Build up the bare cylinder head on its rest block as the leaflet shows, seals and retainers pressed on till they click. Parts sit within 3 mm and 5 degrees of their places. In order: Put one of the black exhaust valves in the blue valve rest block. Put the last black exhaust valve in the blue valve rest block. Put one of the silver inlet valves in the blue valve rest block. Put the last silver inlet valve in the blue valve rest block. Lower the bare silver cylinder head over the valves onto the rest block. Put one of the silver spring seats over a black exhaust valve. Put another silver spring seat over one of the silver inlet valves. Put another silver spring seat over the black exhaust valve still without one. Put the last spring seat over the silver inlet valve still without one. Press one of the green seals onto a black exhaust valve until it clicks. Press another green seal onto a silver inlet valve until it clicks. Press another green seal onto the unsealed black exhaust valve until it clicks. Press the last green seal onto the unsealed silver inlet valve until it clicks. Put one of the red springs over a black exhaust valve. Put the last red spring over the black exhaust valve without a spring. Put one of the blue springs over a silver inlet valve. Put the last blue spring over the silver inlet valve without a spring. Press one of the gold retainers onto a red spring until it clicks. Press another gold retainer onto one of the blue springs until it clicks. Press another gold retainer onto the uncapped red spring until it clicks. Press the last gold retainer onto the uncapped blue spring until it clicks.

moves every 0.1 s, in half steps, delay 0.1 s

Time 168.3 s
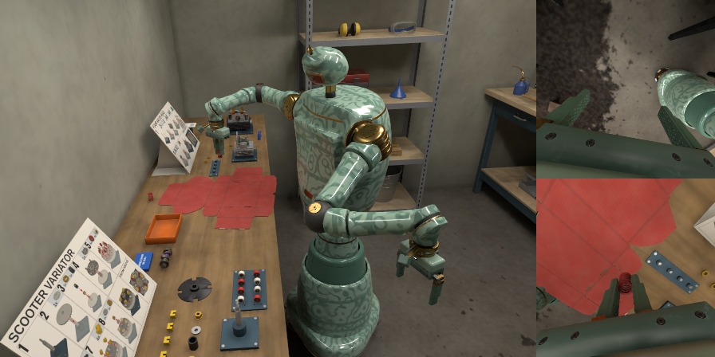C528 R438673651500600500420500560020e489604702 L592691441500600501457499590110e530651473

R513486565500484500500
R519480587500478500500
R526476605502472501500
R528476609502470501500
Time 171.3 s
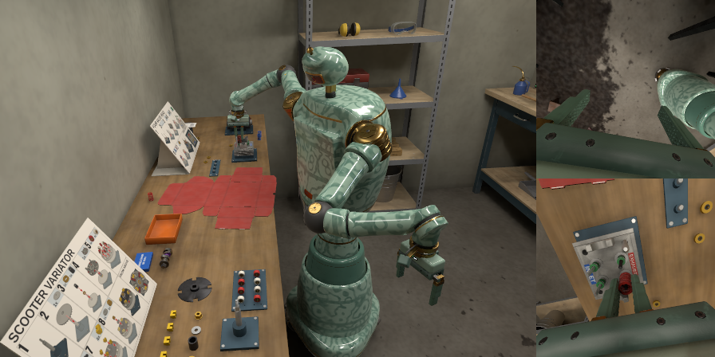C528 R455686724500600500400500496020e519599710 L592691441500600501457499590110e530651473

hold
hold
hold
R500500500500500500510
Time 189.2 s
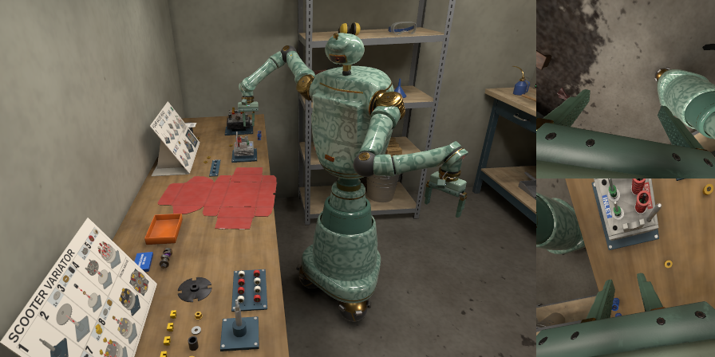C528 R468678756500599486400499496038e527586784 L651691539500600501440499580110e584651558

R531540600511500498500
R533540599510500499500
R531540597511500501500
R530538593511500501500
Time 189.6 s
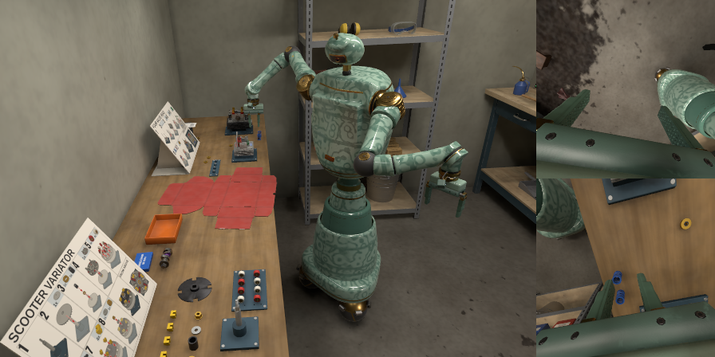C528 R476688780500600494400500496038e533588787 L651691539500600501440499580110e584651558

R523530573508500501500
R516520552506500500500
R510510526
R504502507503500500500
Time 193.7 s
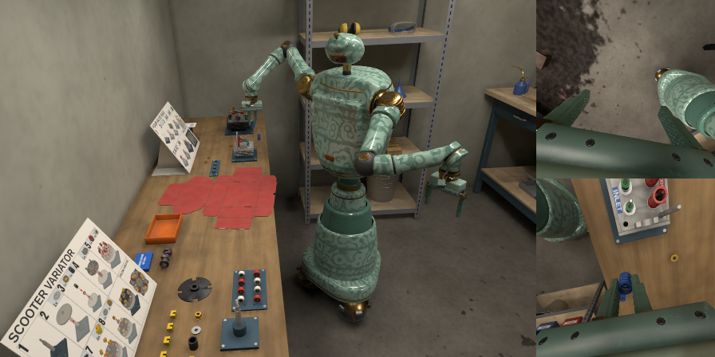C528 R472672747500600501400500496020e522579780 L651691539500600501440499580110e584651559

R479466396
R478482395497500500500
R479500399
R485536428
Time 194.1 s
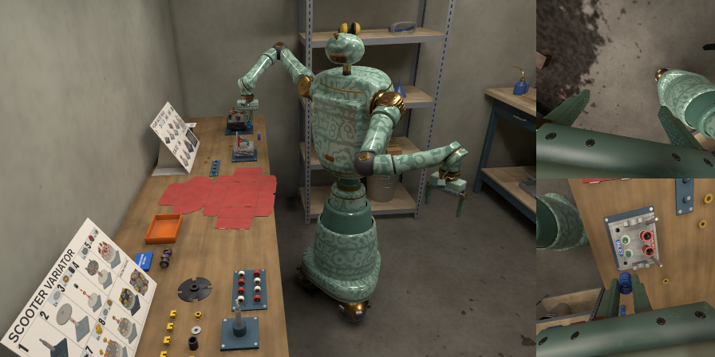C528 R467667725500600501400500496020e508584774 L651691539500600501440499580110e584651559

R493564458
R497568484
R499554496
R500528500
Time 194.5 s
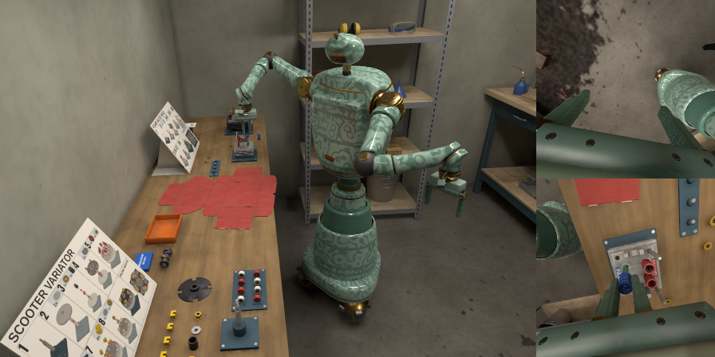C528 R466678717500600500400500496020e500593773 L651691539500600501440499580110e584651559

R500510500
hold
hold
hold
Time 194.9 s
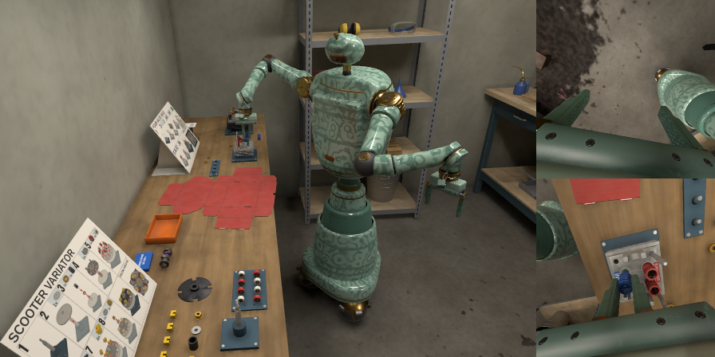C528 R466681717500600500400500496020e499596773 L651691539500600501440499580110e584651559

hold
R501506502
R501512502
R501518502
R502520499
R502520499
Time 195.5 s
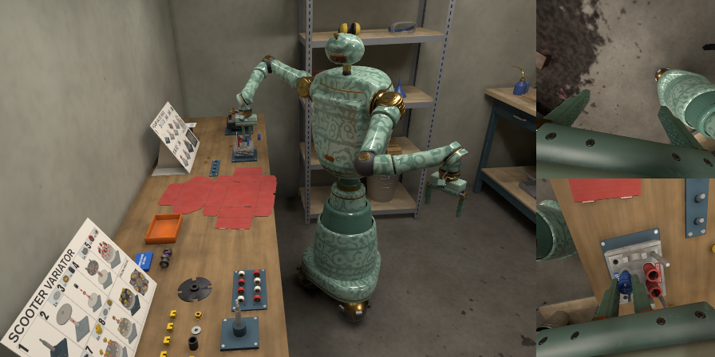C528 R466684717500600500400500496020e499597773 L651691539500600501440499580110e584651559

R500518500
hold
R501504502
hold
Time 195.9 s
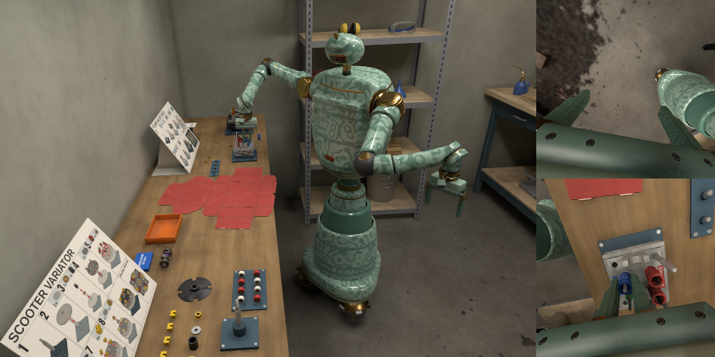C528 R466687717500600500400500496020e498600773 L651691539500600501440499580110e584651559

hold
R500498500500500500510
R500498500500500500507
hold
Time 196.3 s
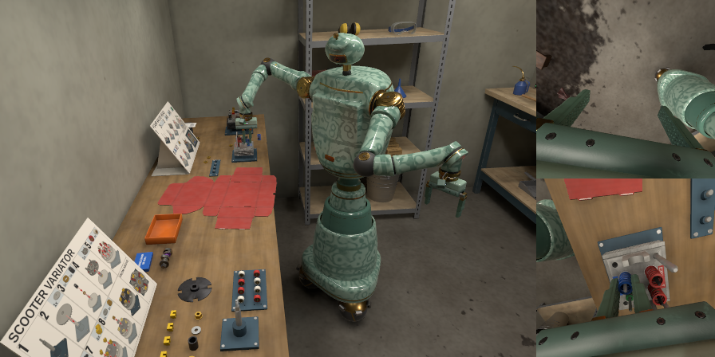C528 R466687717500600500400500496030e498600773 L651691539500600501440499580110e584651559

hold
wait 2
R500482500
R501460502
R503432503
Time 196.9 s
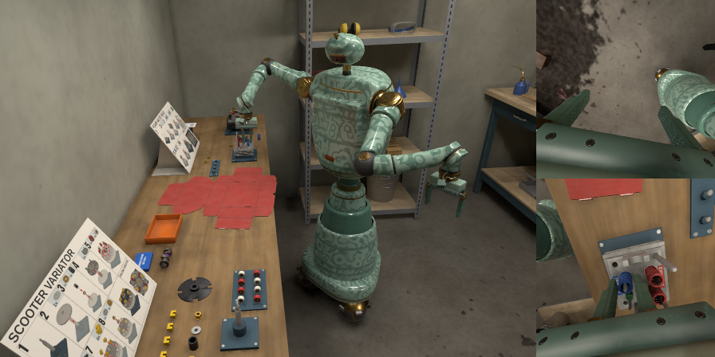C528 R466686717500600500400500496027e498599773 L651691539500600501440499580110e584651559

R505418512e534440502
R510432542
R515462575500500500512
R519496595
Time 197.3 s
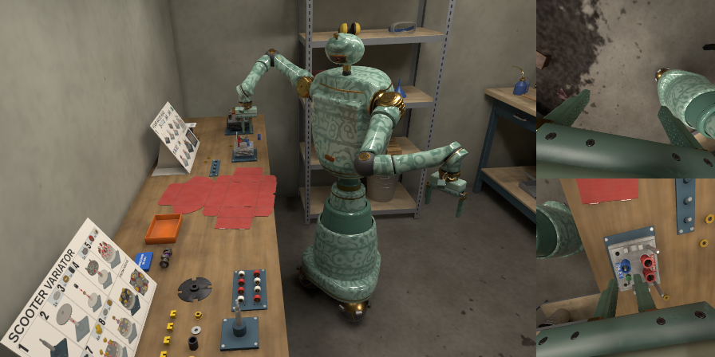C528 R467672721500600500400500496027e505587774 L651691539500600501440499580110e584651559

R521518598
R520532596
R520538596
R520542594
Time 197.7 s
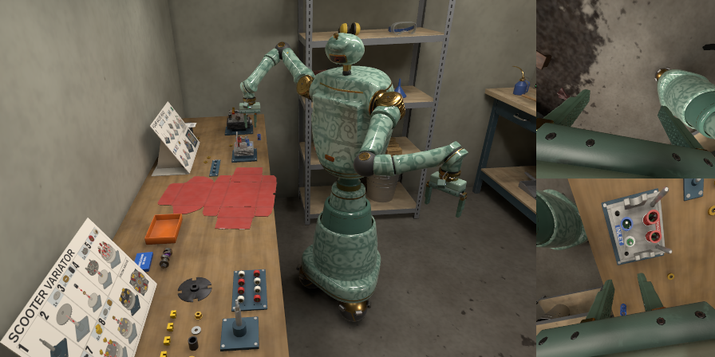C528 R471674741500600499400500496039e519580779 L651691539500600501440499580110e584651558

R520546594
R519546592503500500500
R520546594
R519544589
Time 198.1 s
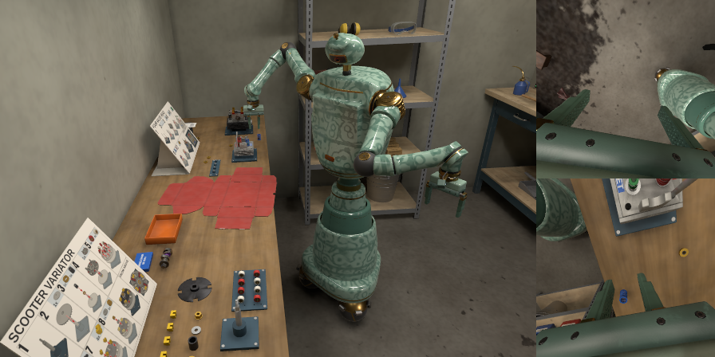C528 R475684760500600499400500496039e526582782 L651691539500600501440499580110e584651558

R518542585
R515532566
R511522546
R504510523
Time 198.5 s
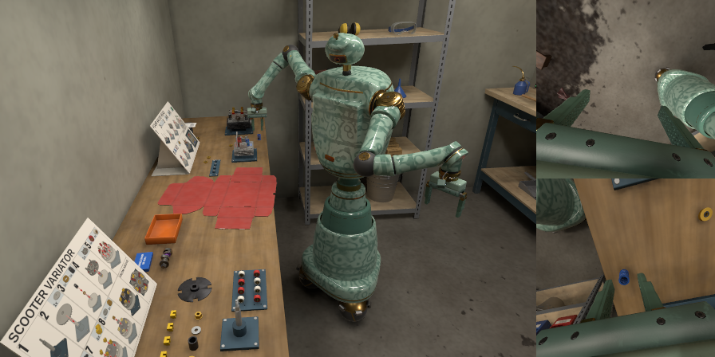C528 R479692777500600499400500496039e529586785 L651691540500600501440499580110e584651558

R502502509
hold
hold
R502512496500500500496
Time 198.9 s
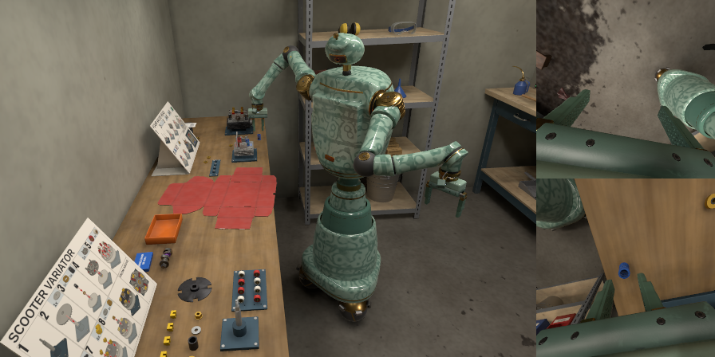C528 R480694780500600500400500496039e529587785 L651691539500600501440499580110e584651558

R503526495
R503534495e485520505
R502536496e485522505
R500532500
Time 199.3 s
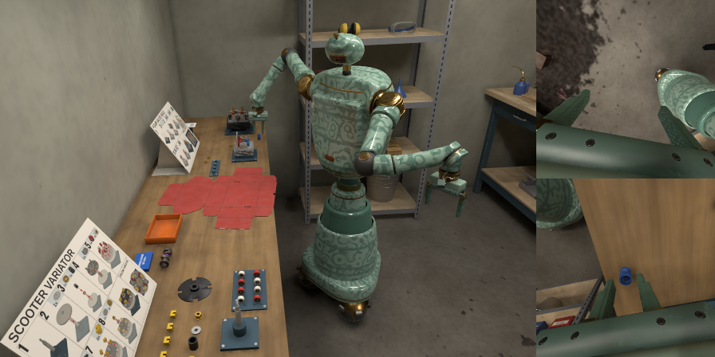C528 R480700779500600500400500496035e527590786 L651691539500600501440499580110e584651559

R500528500
R500516500
hold
hold
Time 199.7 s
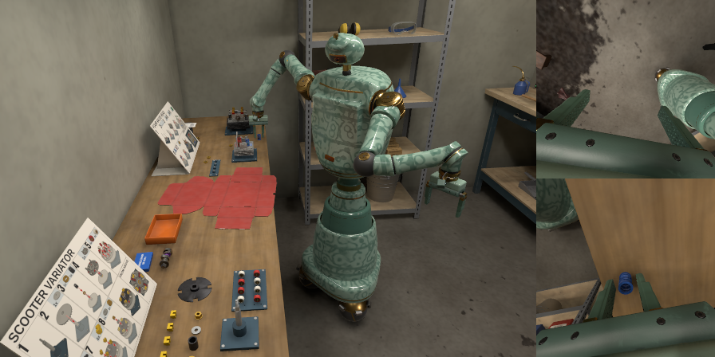C528 R480704779500600500400500496035e524592786 L651691539500600501440499580110e584651559

R502498499501500502466
hold
R500500500
hold
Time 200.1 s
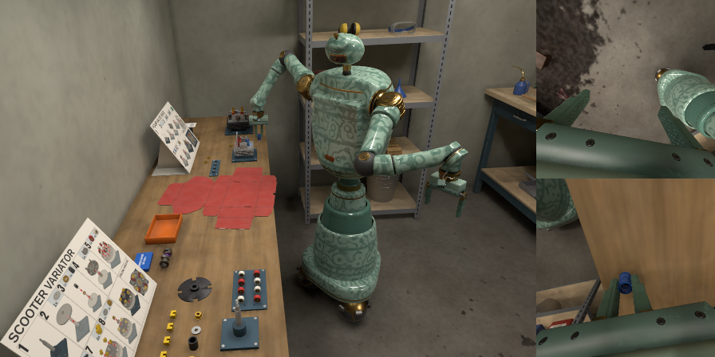C528 R480704779500600500400500496020e524592786 L651691539500600501440499580110e584651559

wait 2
R499480493
R494460481
R488440455
R482432428499500498500
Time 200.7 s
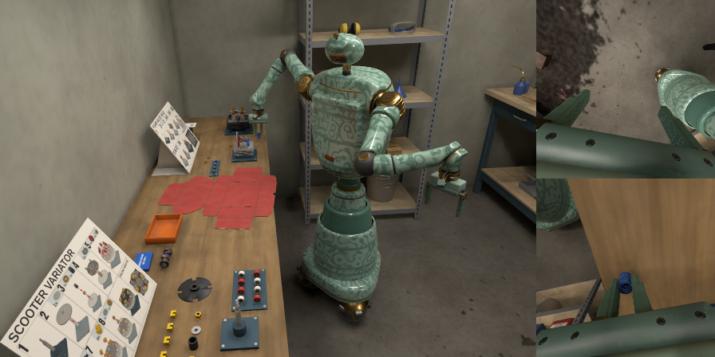C528 R480700778499600500400500496020e526590786 L651691540500600501440499580110e584651559

R478430413
R475430410
R477430409
R477430409e484486488
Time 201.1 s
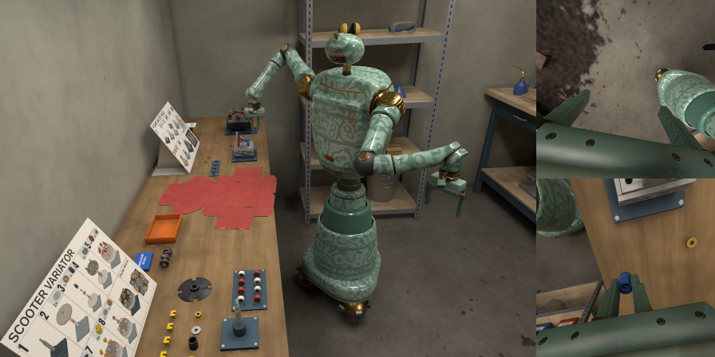C528 R474684759500600501400500496020e524582781 L651691539500600501440499580110e584651559

R475432408
R474436403
R474450400
R473468399
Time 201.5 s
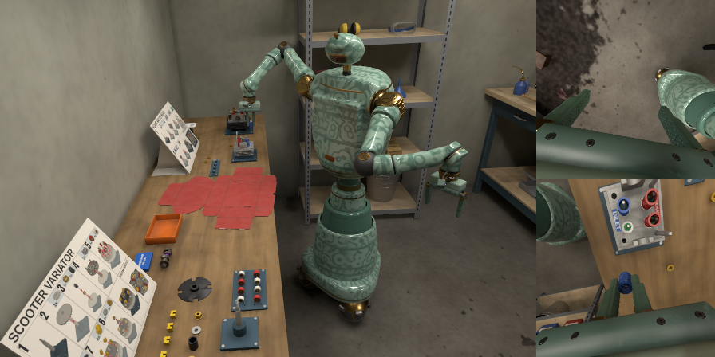C528 R470672742500600501400500496020e520580779 L651691539500600501440499580110e584651559

R477512422497500500500
R486554454
R494568478497502500500
R499558493
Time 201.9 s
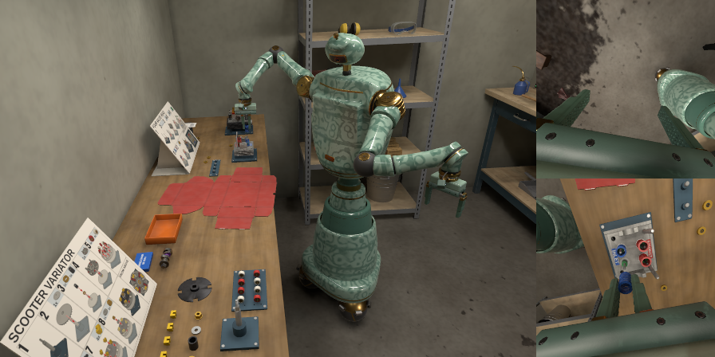C528 R465673726500600501400500496020e507586775 L651691539500600501440499580110e584651559

R500532500
hold
hold
hold
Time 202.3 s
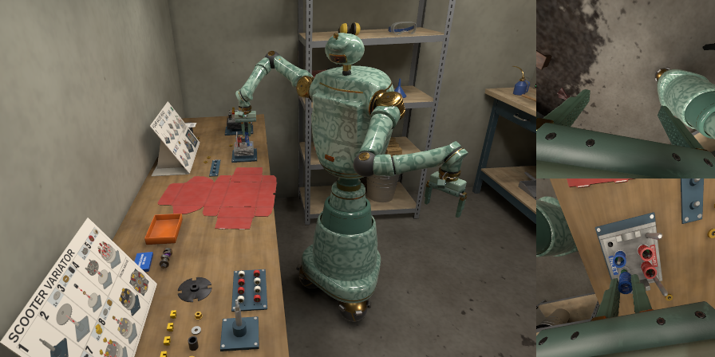C528 R465681725500600500400500496020e504591775 L651691539500600501440499580110e584651559

R503506500
R504514499
R504520499
R503520500
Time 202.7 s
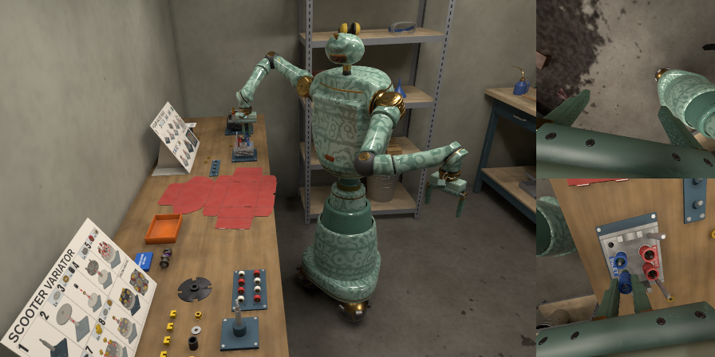C528 R465683725500600500400500496020e503592775 L651691539500600501440499580110e584651559

R501520502
R500520500
R500514500
hold
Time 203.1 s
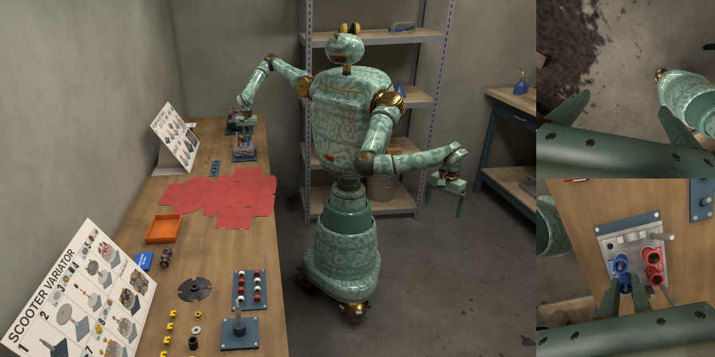C528 R466687725500600500400500496020e502595775 L651691539500600501440499580110e584651559

hold
R500498500500500500510
R500500500500500500507
hold
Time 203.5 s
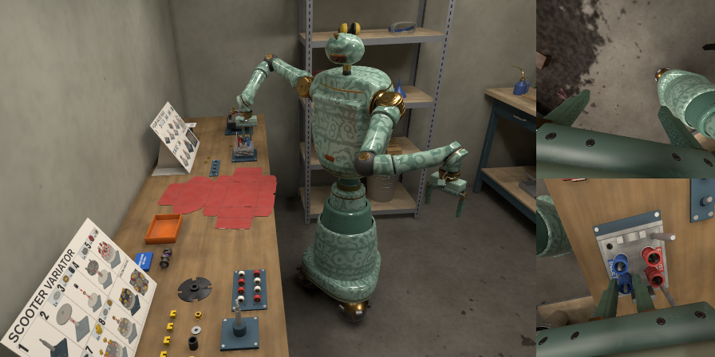C528 R465687725500600500400500496030e502595775 L651691539500600501440499580110e584651559

hold
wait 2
R501482502
R501460502
R500432503
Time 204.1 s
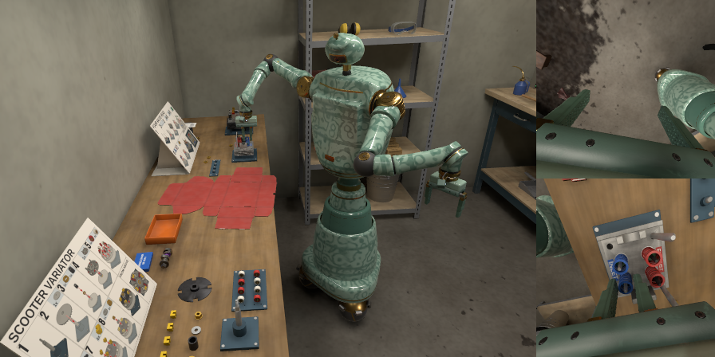C528 R466686725500600500400500496027e502594775 L651691539500600501440499580110e584651559

R495418507e531456502
R477426528e531466505
R460450551500500500512
R447488567
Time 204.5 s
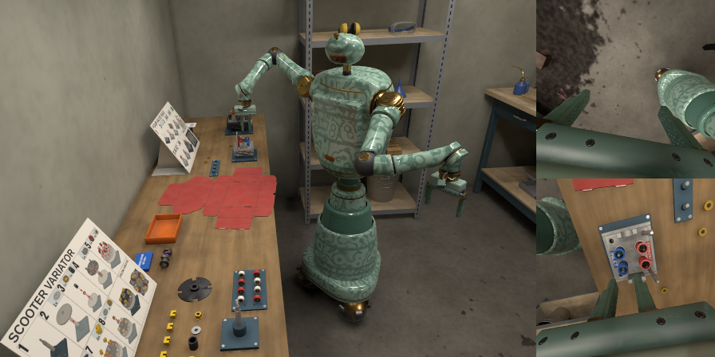C528 R464672727500600500400500496027e508586776 L651691539500600501440499580110e584651559

R444524570
R444552567
R447566562
R454574556
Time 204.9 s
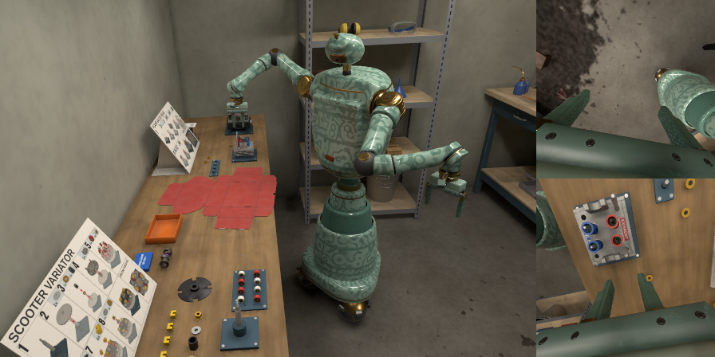C528 R451676743501600499400501496039e506592777 L651691539500600501440499580110e584651559

R457576554
R459576554
R461574550
R470558539
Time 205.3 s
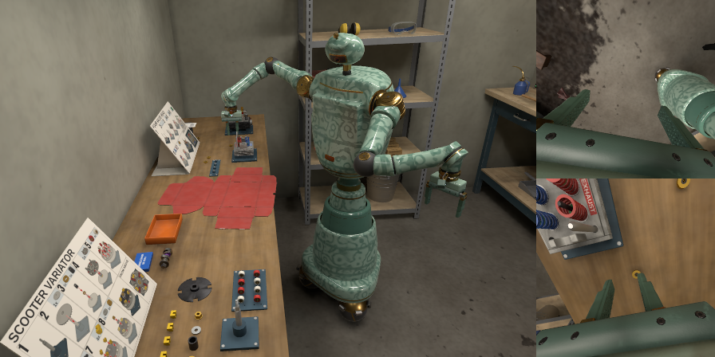C528 R443689753501600499400501496039e502601777 L651691539500600501440499580110e584651559

R480542526
R491522514
R497508505
R500500500501500502500
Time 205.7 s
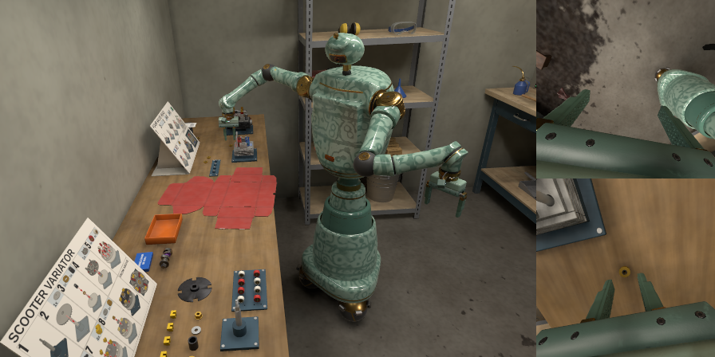C528 R438699758501600499400501496039e499608776 L651691539500600501440499580110e584651559

hold
hold
R502510499500500500496
R502522496
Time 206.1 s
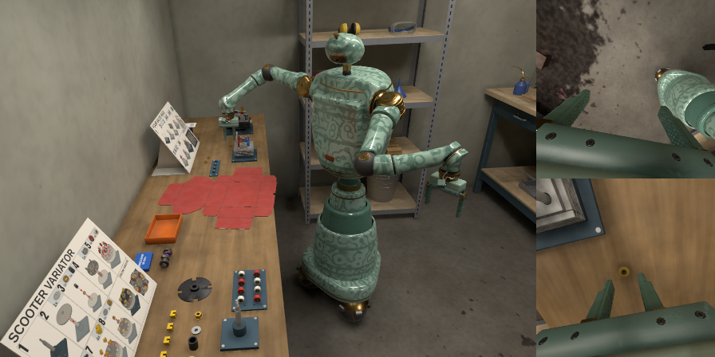C528 R438699758500600500400500496039e499609776 L651691539500600501440499580110e584651559

R503530495
R503530495
R502526496
R502520499
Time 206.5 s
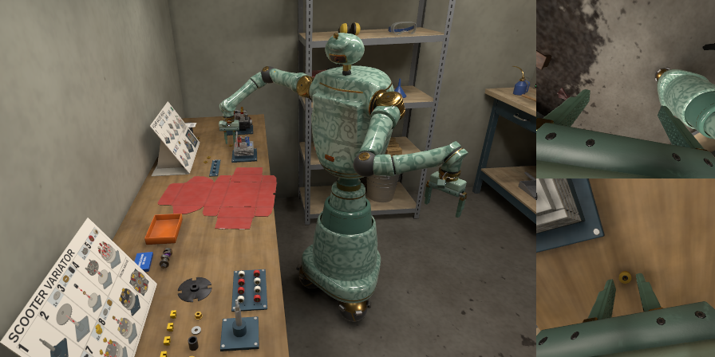C528 R439705757500600500400500496035e497613775 L651691539500600501440499580110e584651559

R501510502
hold
hold
R500500500500500500466
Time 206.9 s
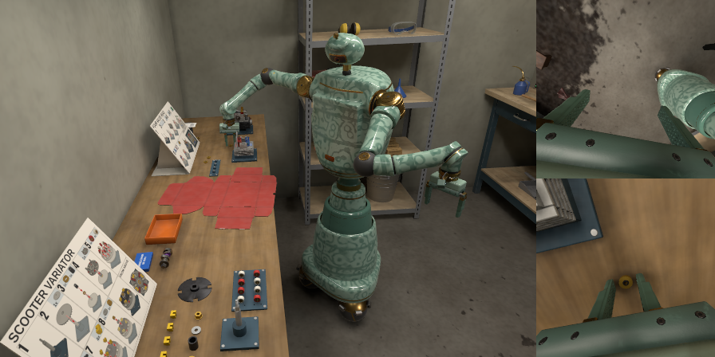C528 R439707757500600500400500496035e497613775 L651691539500600501440499580110e584651559

hold
hold
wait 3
R502482496
R504462489
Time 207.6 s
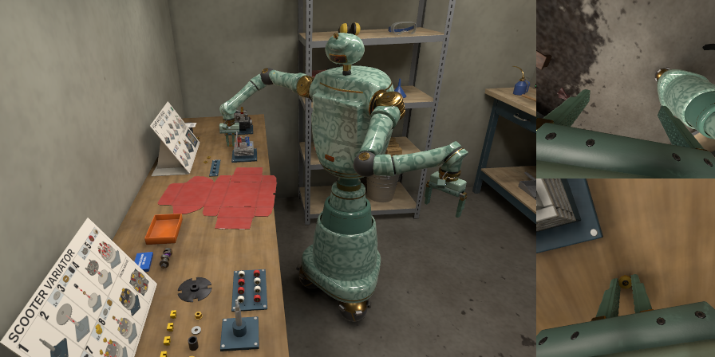C528 R439707757500600500400500496020e497613775 L651691539500600501440499580110e584651559

R509438477
R517422464
R519412457
R520406453
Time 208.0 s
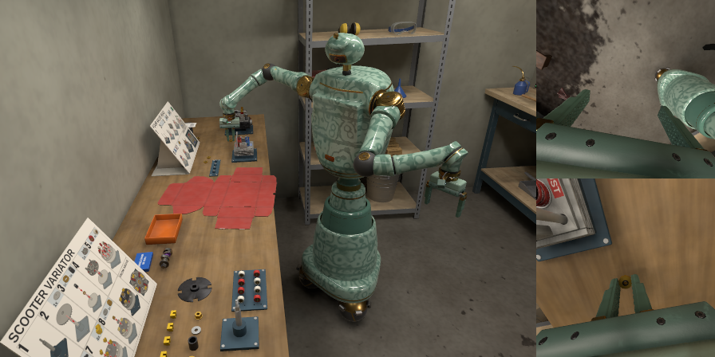C528 R441693752500600500400500496020e501603777 L651691539500600501440499580110e584651559

R520408453
R520412450
R524424442
R528440431
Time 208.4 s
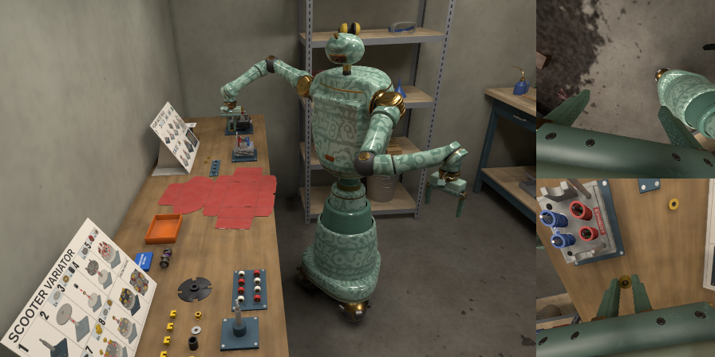C528 R445677743499600500400500496020e503597777 L651691539500600501440499580110e584651559

R533462419
R536482410499500498500e478522490
R534510417e471544491
R526532432
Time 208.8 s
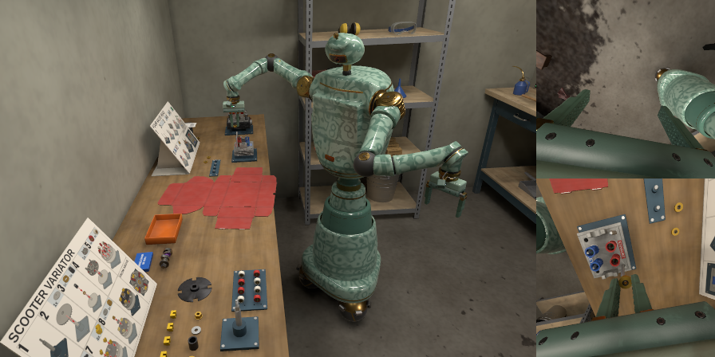C528 R452668724500600501400500496020e500599775 L651691539500600501440499580110e584651558

R516542460
R507542483
R502524496
R500508500
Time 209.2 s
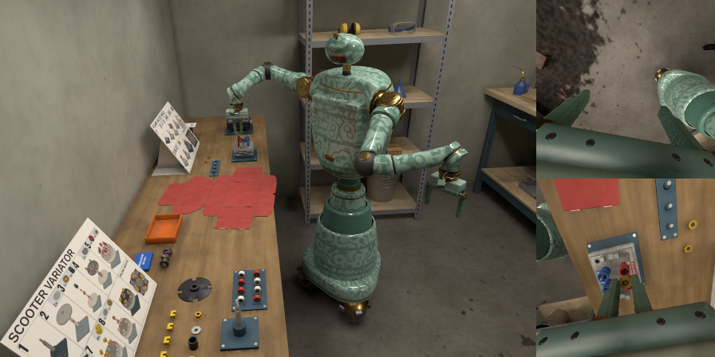C528 R455676717500600500400500496020e496607774 L651691539500600501440499580110e584651558

hold
hold
R501508502
R503518500
R502520499
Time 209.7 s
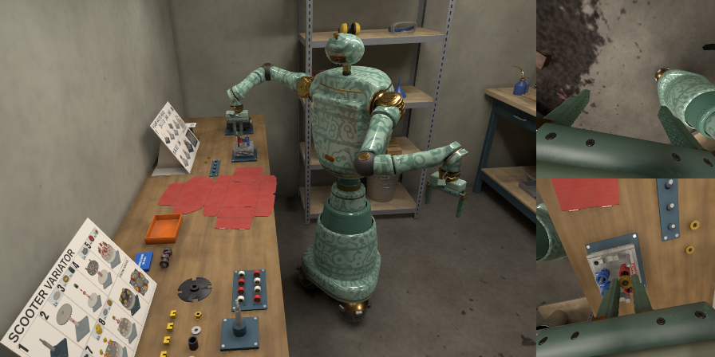C528 R455677717500600500400500496020e496607774 L651691539500600501440499580110e584651558

R502516499
R500510500
hold
hold
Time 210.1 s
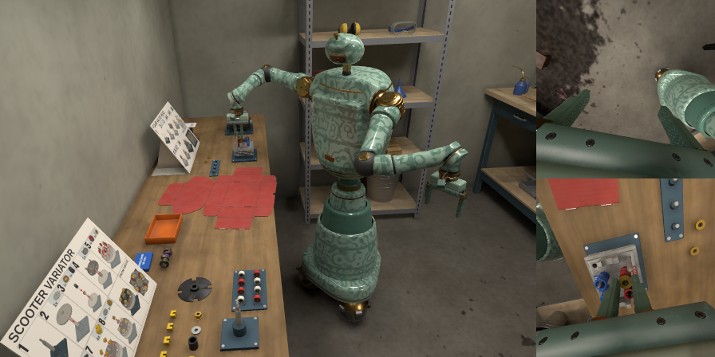C528 R455681717500600500400500496020e496609774 L651691539500600501440499580110e584651558

hold
R501508502
R501518502
R500524500
R500524500
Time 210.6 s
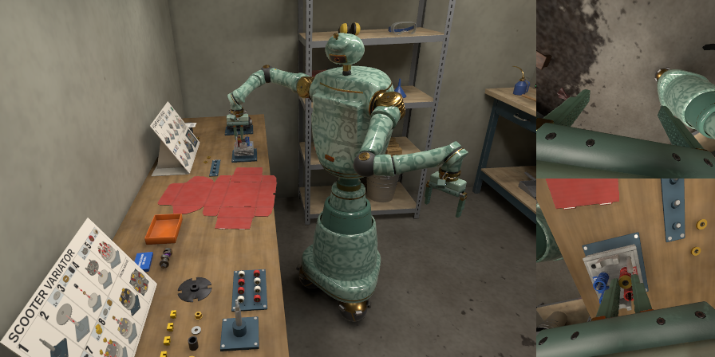C528 R455683717500600500400500496020e496610774 L651691539500600501440499580110e584651558

R501526502
hold
hold
hold
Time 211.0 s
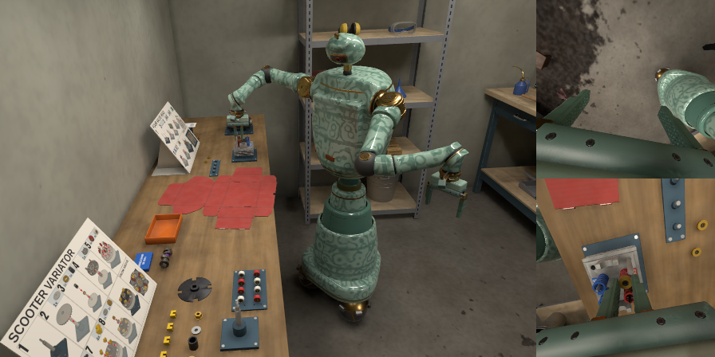C528 R455683716499600500400499496020e496611774 L652691539500600501440499580110e584651559

R500516503
R500508503
R500500503
R500494503
R501492502
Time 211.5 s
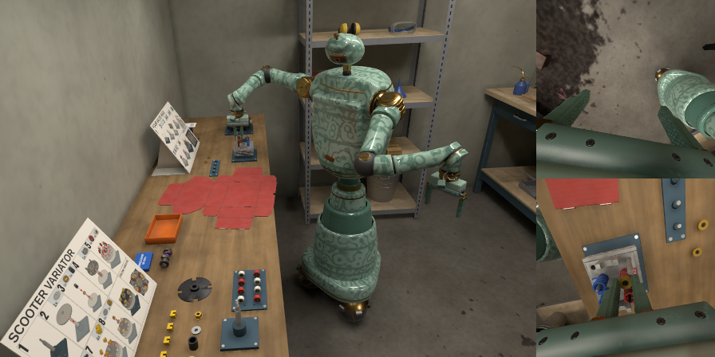C528 R455683716500600500400500496020e496610774 L651691539500600501440499580110e584651558

hold
hold
R500494500500500500510
R500494500500500500506
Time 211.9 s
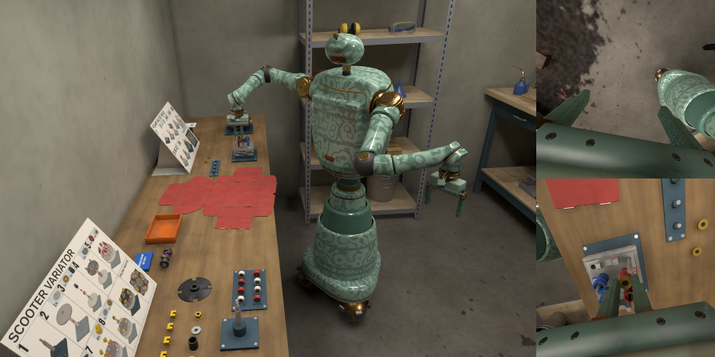C528 R455683717500600500400500496030e496610774 L651691539500600501440499580110e584651558

hold
R501500502
hold
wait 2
R501478502
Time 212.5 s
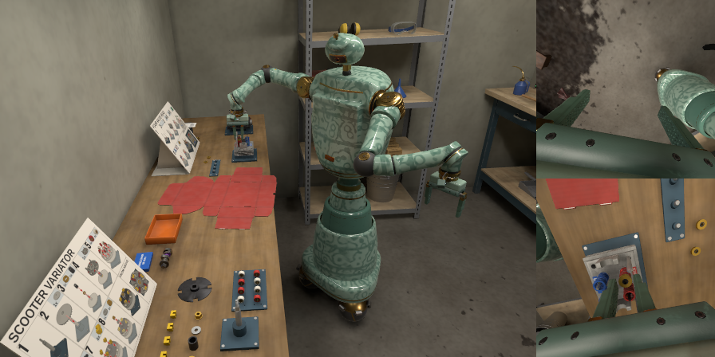C528 R455682717500600500400500496026e496610774 L651691539500600501440499580110e584651558

R500454500
R493426492500496500500
R487416485500492500500e490530495
R474444483500488497500e476610484
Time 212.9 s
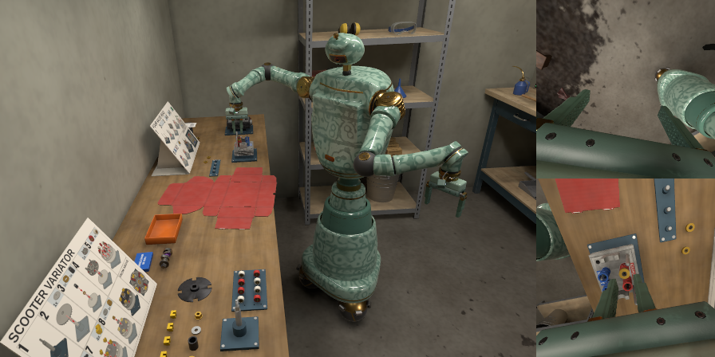C528 R454671716500600500400500494026e496606774 L651691539500600501440499580110e584651558

R460482479499484498500
R449508472500482500500
R449514472501480502512
R435528474501476502500
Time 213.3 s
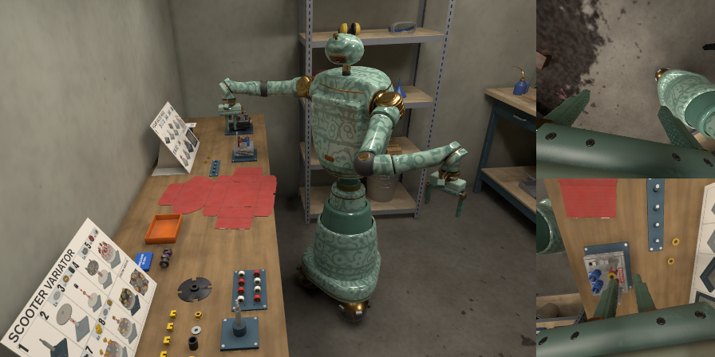C528 R445667711500600499401500483028e490628767 L651691540500600501440499580110e583651558

R419550480501472502500
R410570482501470502500
R413580483500470503500
R420584484501474504500
